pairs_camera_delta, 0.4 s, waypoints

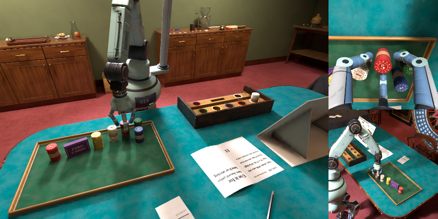R -183 67 860, 1 86 52, 98 9 -18, 54, tips 0 -35 146, 30 17 146, -31 18 146. Base. Camera 558, -2 -86 -51

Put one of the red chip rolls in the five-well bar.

position x=+0 y=+0 z=+0 grip=-9 thumb thumb_x=+0 thumb_y=+5 thumb_z=+0 index index_x=-4 index_y=-2 index_z=+0 middle middle_x=+3 middle_y=-2 middle_z=+0 | base forward=+0 left=+0 turn_left=+0.0
